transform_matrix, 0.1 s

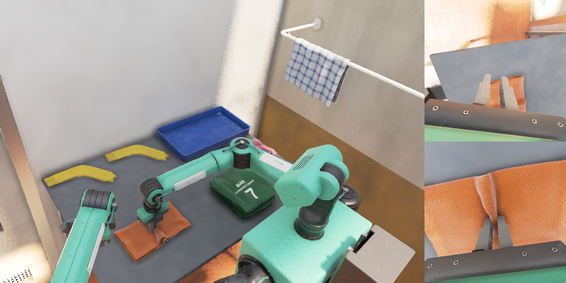R 553 166 19, 1 -1 -100, 2 -100 1, 10. L 509 390 179, 17 0 -99, 92 -35 16, 16. Base. Camera -154 619 1100, 55 -57 -61, -66 -74 9
right matrix: 1.000 0.019 0.009 0.553 0.019 -1.000 -0.006 0.166 0.009 0.006 -1.000 0.019; gripper: 0.010
left matrix: 0.345 0.923 0.170 0.509 0.937 -0.350 -0.005 0.390 0.055 0.160 -0.986 0.179; gripper: 0.016
base: 0.000 0.000 0.000

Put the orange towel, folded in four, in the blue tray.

right matrix: 1.000 0.017 0.009 0.553 0.017 -1.000 -0.009 0.165 0.009 0.009 -1.000 0.016; gripper: 0.005
left matrix: 0.345 0.923 0.169 0.510 0.937 -0.350 -0.005 0.390 0.055 0.160 -0.986 0.178
